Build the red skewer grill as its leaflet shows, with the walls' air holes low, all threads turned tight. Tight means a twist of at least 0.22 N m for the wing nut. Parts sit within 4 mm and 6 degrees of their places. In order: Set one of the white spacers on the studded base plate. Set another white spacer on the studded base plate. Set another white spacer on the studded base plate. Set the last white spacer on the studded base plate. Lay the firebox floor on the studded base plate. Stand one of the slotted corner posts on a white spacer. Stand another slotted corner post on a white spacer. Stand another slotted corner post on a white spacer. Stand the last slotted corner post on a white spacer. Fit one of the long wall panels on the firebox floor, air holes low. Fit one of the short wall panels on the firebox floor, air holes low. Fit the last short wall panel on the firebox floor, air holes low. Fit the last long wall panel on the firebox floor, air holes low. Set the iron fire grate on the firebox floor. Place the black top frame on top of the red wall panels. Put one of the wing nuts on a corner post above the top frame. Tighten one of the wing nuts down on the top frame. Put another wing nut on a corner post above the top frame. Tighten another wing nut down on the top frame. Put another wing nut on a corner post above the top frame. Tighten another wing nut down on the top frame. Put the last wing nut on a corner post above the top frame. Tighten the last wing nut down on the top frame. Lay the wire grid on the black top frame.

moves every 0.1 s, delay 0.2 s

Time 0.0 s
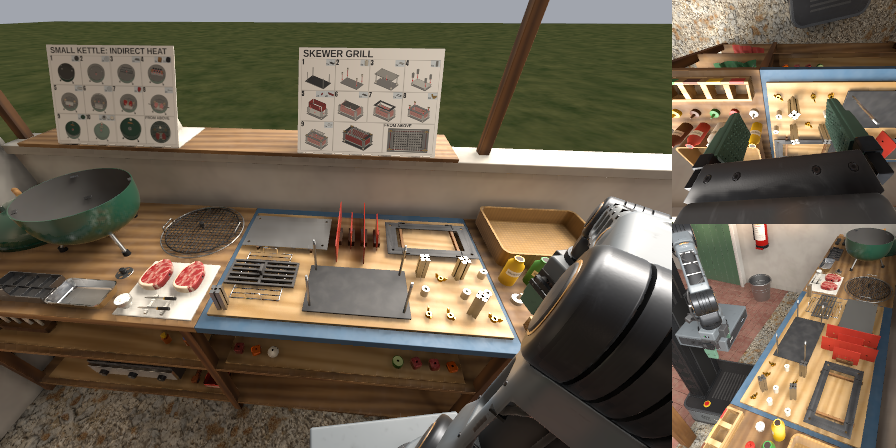C540 R605614325500600501400500491094e545543269

hold
B505500500
B516500500
B527500500
B528500500
B518500500
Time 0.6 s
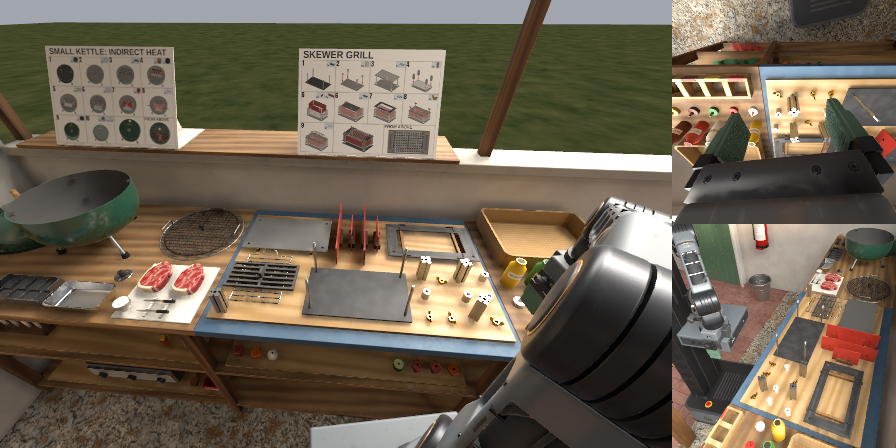C540 R605614325500600501400500491094e545542269

hold
hold
hold
hold
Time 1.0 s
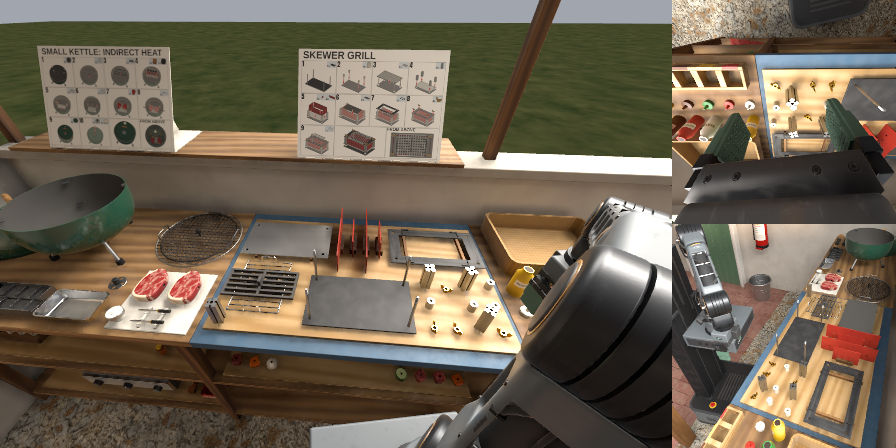C540 R605614326500600501400500491094e545543269

hold
R495499505500507503500
R489500512500515506460
R482509520499523509460
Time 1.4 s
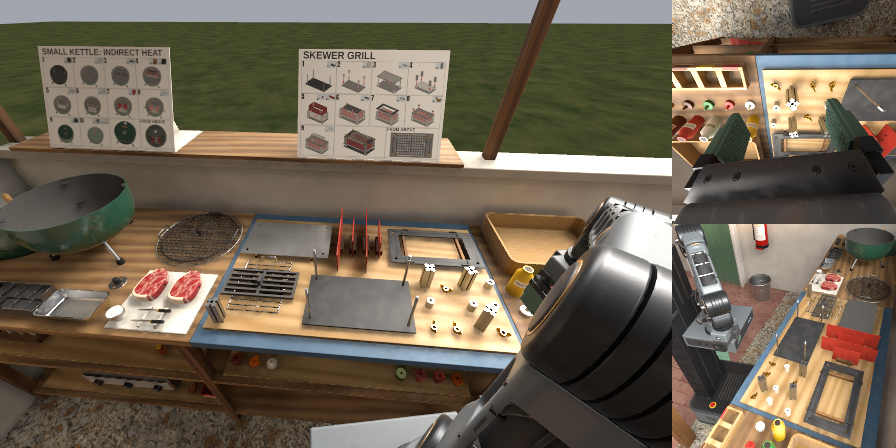C540 R605614326499600501400499494094e546543270

R477519524498529511460
R475525527497533512500
R474528528495534513460
R474530528494534514500
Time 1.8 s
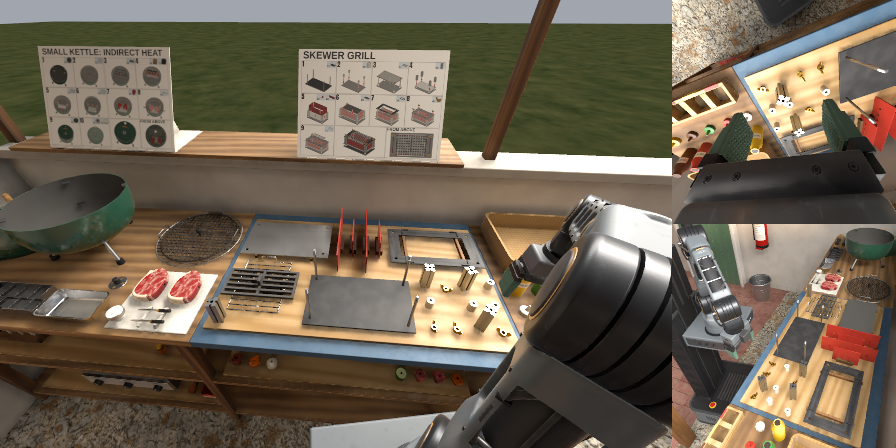C540 R595621336484599502408484535077e550544276

R473532528492534514500
R473533528490533514500
R474534528489532514500
R475536528488531514500
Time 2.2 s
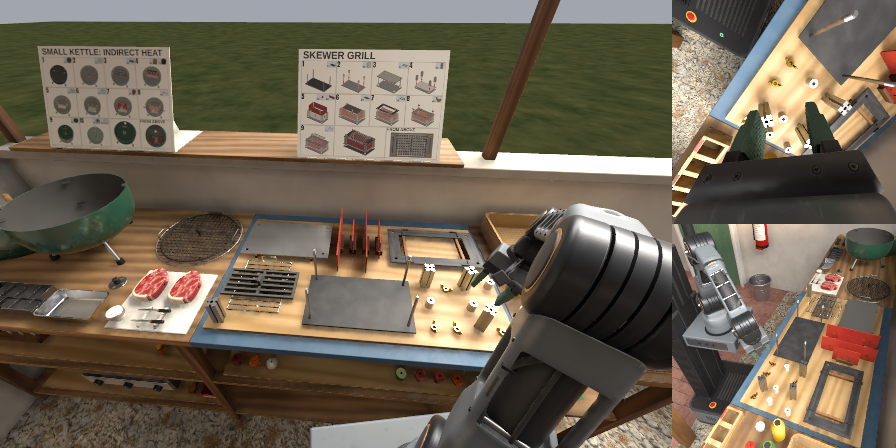C540 R584635348465594503440475576046e556548287

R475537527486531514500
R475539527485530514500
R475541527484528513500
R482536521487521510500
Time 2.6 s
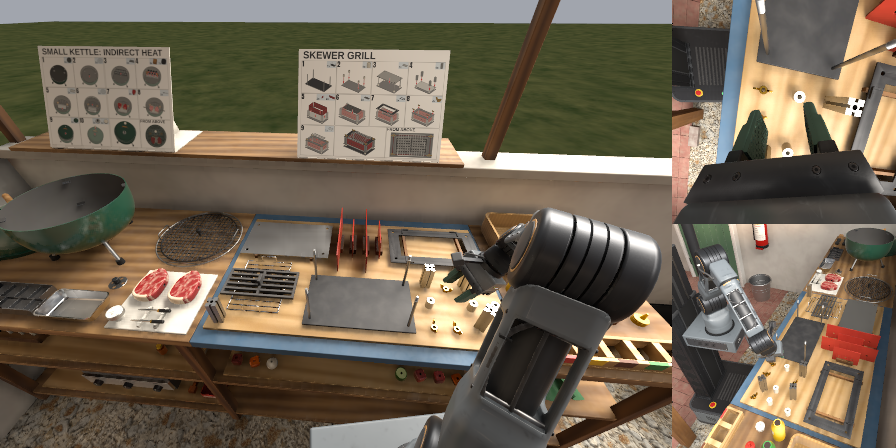C540 R573651360447585504485486598046e563557301

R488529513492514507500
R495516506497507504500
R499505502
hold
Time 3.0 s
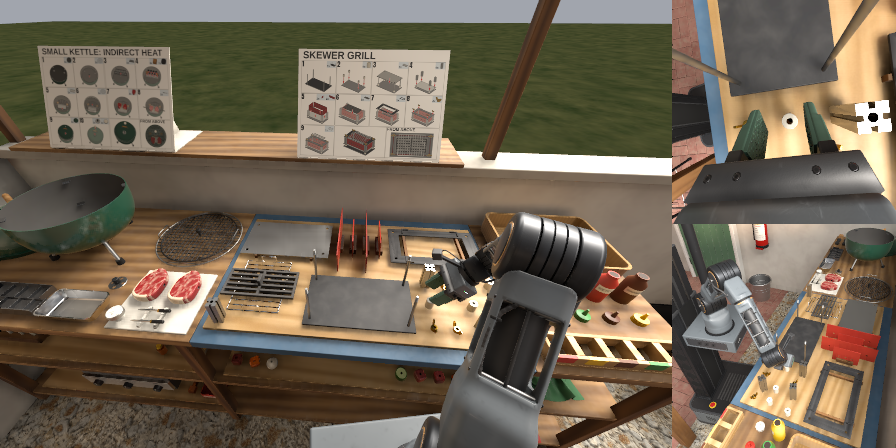C540 R567663366439579505509500600046e566566310

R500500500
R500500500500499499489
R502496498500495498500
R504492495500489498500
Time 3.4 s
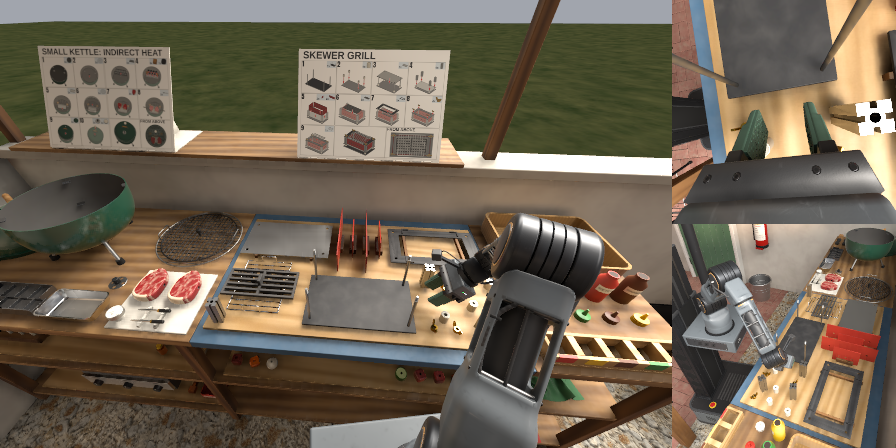C540 R567663366439579505508500600046e566566310

R506492492501482497500
R507495489500476497500
R508498488500473498500
R509501488499472499500
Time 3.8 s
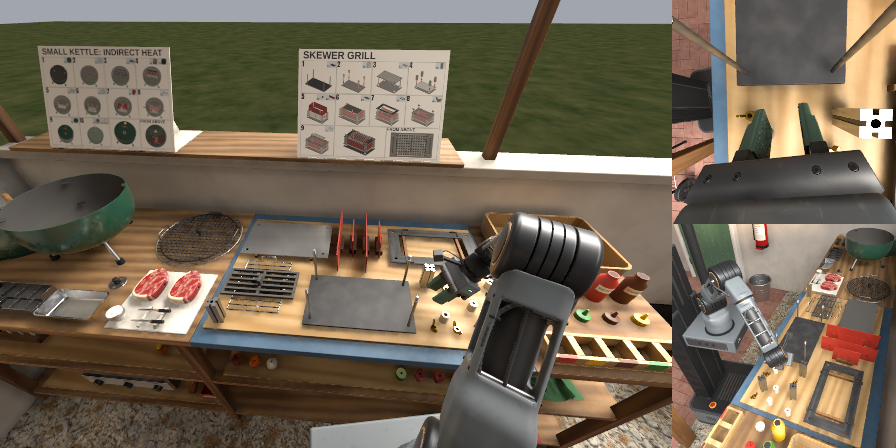C540 R569660363443582491484499599035e565566311

R509503488499473501500
R508505489498474503500
R507507491498479503500
R505509493499486502500
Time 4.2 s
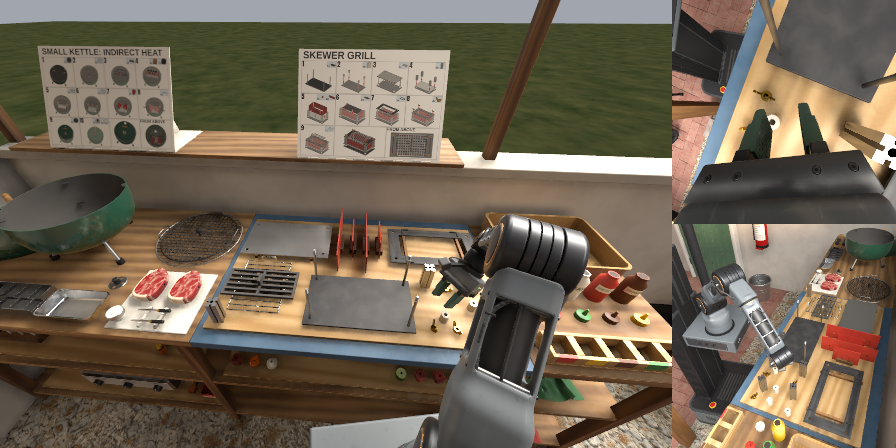C540 R573661358450581469446500584035e566570314

R502506496499493501500
hold
hold
hold
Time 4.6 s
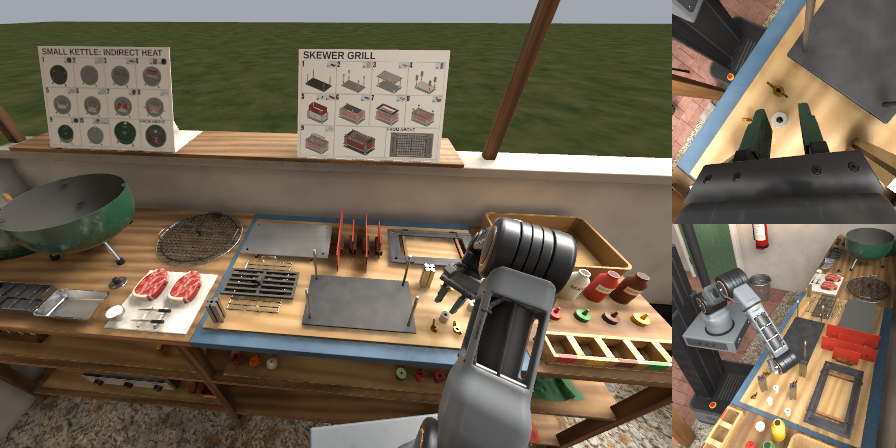C540 R574664356453579461435500576035e566572316

R501497499502495499500
R501494499503488498500
R501494498504481498500
R501496498504475497500
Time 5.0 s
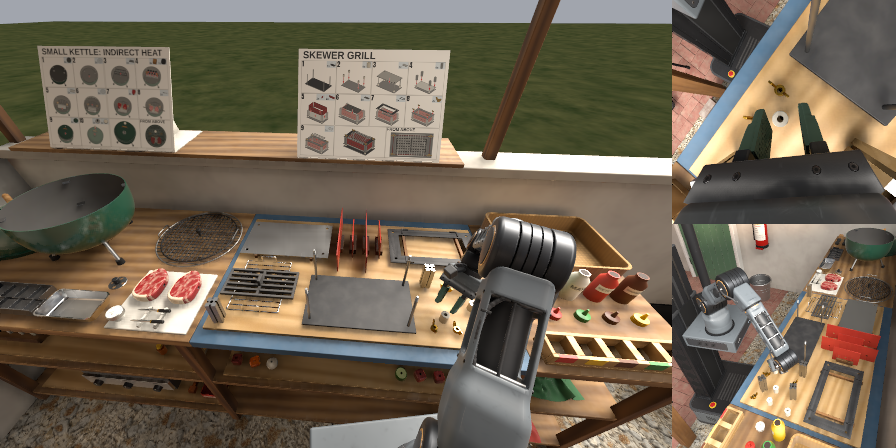C540 R575663356458581459429499571035e565571316

R502498498503472497500
R502499498502471498500
R502500497500471499500
R502500497498471499500
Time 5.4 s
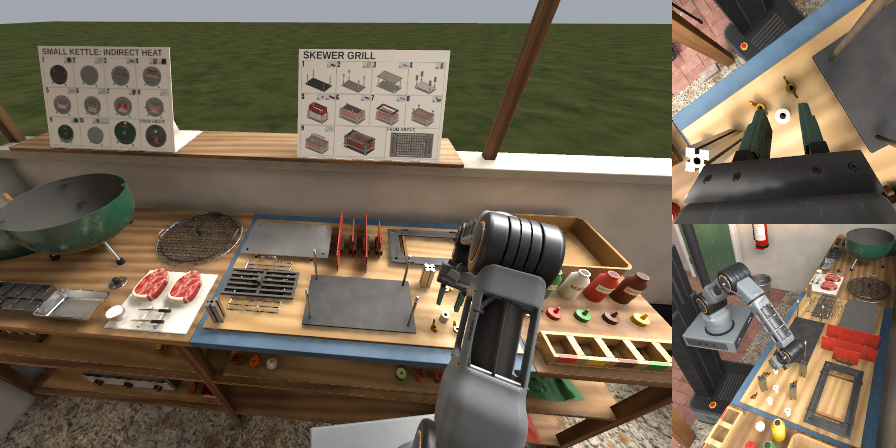C540 R575662355479584450408499538035e560569317

R502502498496472499500
R502503498495473500500
R502505498495479501500
R501506499496485501500
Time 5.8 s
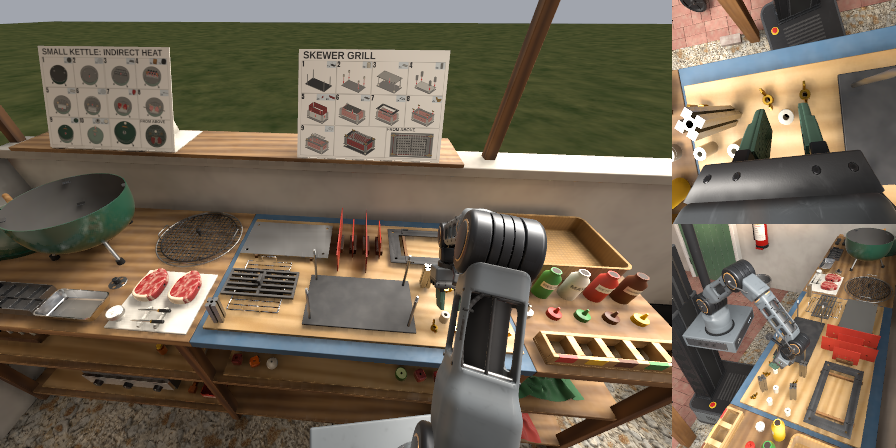C540 R576662354503582442400501497035e555570319

R501504500498492500500
hold
hold
R500506500499500500500
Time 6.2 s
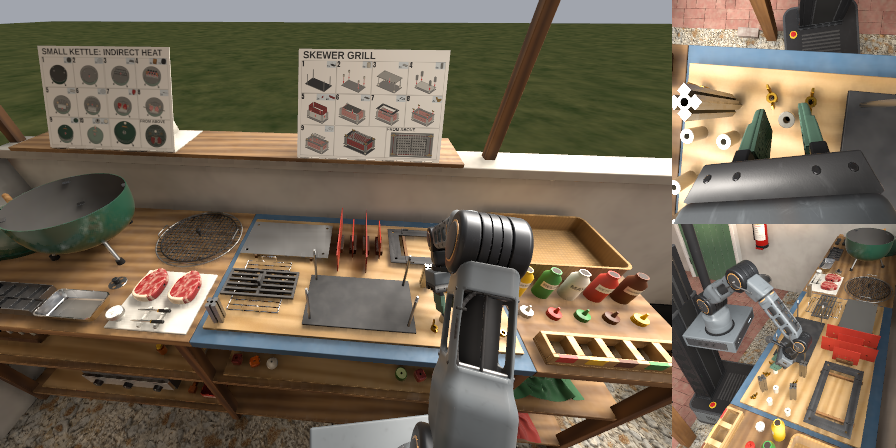C540 R577664354511579440402500483035e553571320

R500513500
R500516500
R500516499
R500515499
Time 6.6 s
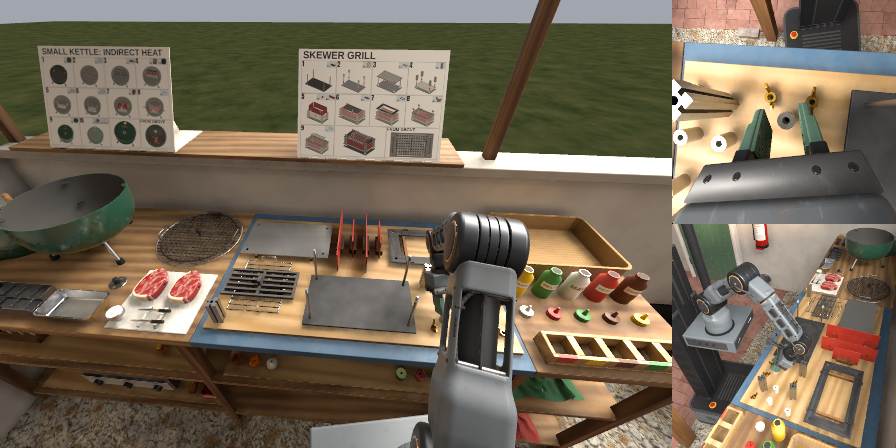C540 R576669354511579439402500482035e554573322

R500514500
R500509500
hold
hold
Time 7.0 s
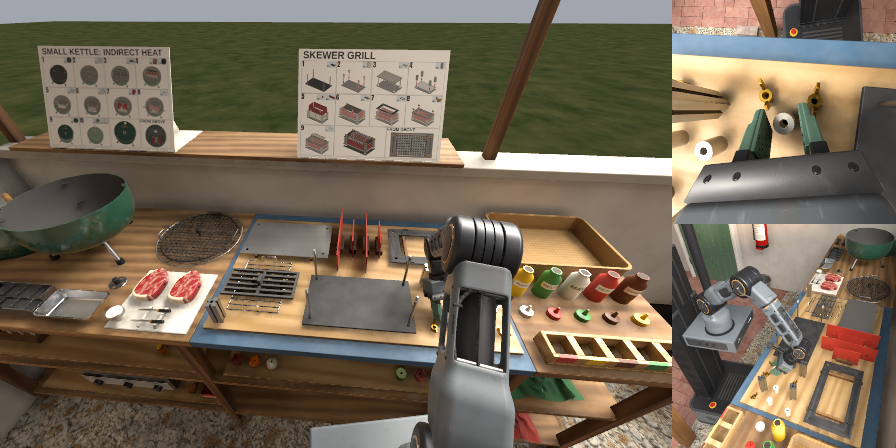C540 R576674354511579439402500483035e554576324

R500500500500500500465
hold
hold
hold
hold
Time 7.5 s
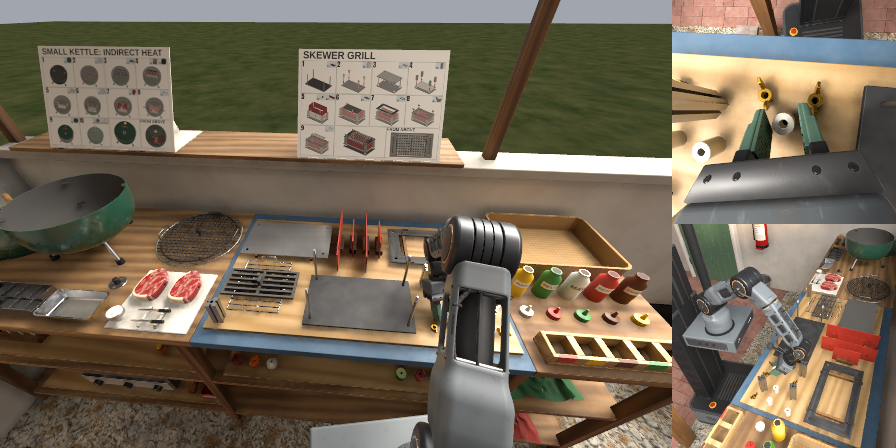C540 R577674354511579439402500482026e555576324

hold
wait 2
R499489500
R497476500500499500500
R492463498501496500500
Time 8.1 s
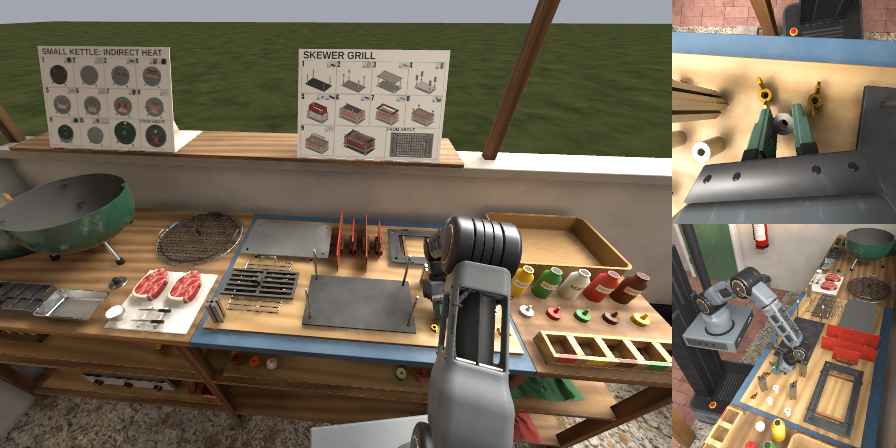C540 R576674354511579439402500483022e554575324

R487455497501492500500
R480451495501489500500
R476451494501487500500
R473453494500485500500
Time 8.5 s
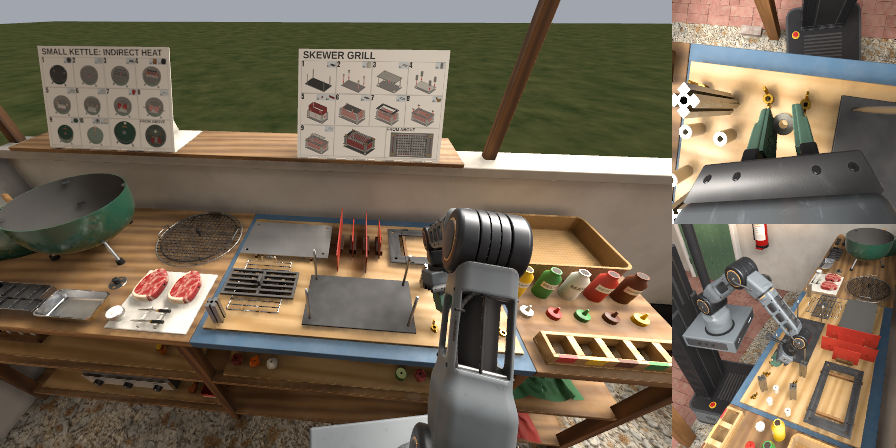C540 R572657353516580442403500474022e548563315

R470456493499483500500
R467461492499481500500
R466467492498481499500
R473487494498486499500
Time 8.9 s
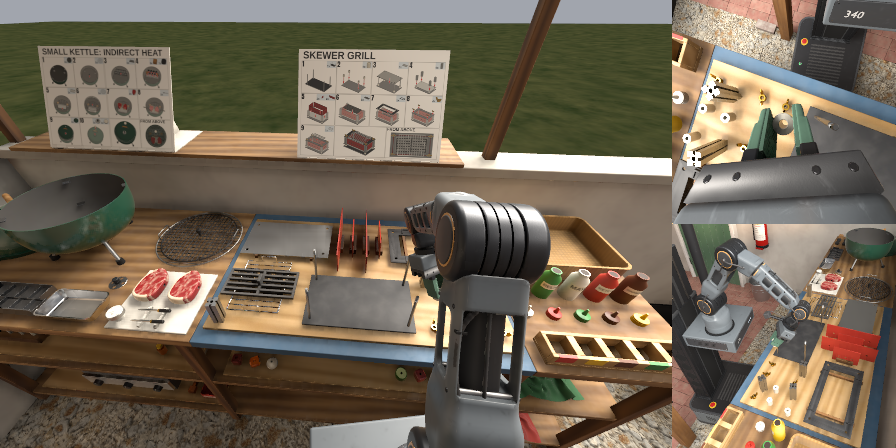C540 R560637350529580448412501452022e539553301

R483505497499491500500
R493509499499496500500
hold
hold
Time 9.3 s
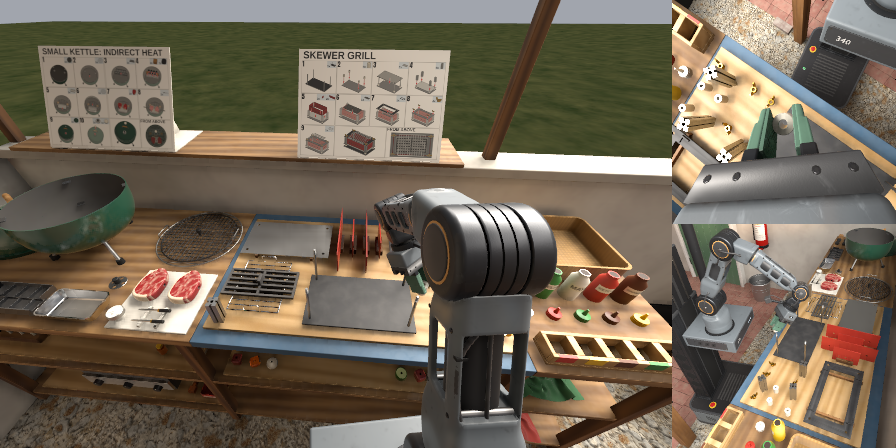C540 R550633347540579453423501436022e535551298

hold
R500505500
R500511501500500501500
R501512501
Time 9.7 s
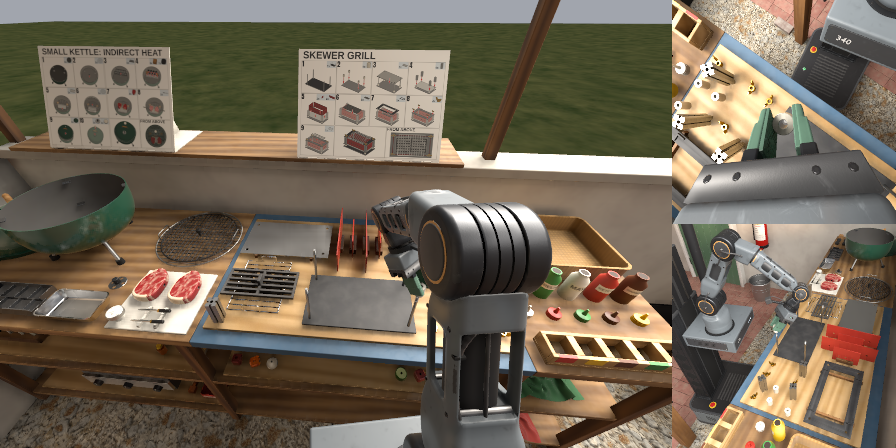C540 R550634348540579453423501436022e534551299

R501511500
R500517500
R500526500
R500534500
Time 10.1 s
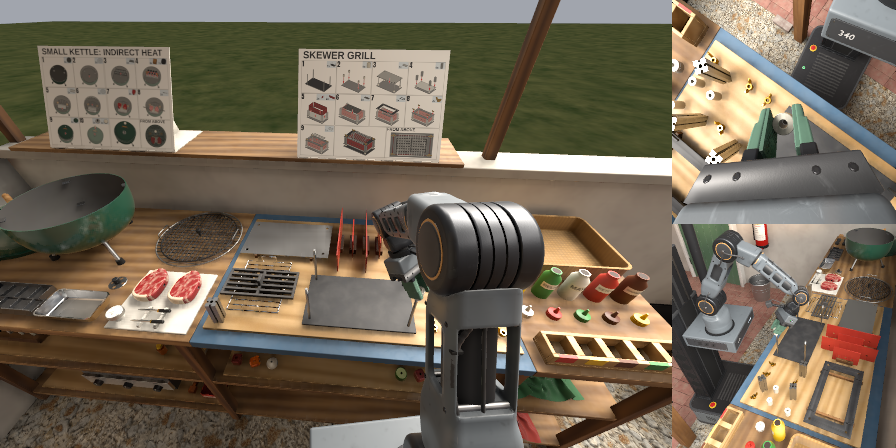C540 R550639348539579453423500436022e534553302

R500538500
R500540500
R500540500
R500537500
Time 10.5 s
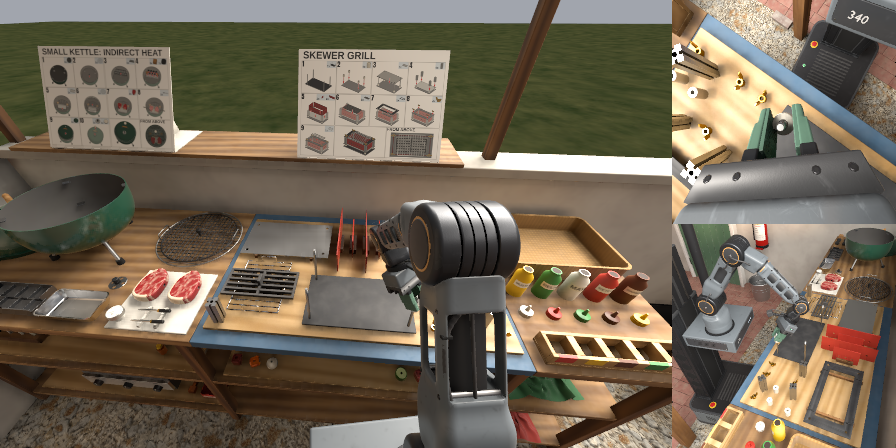C540 R550654348539579452423500436022e534559310

R500531501
R500521500
R500513500
R499506500
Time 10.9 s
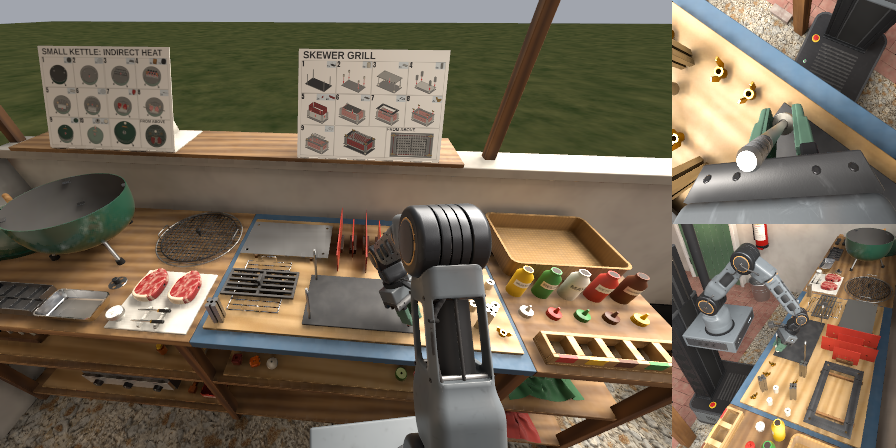C540 R550669348539579452423500436022e534565317

R499502500500500500518
hold
R500501500
hold
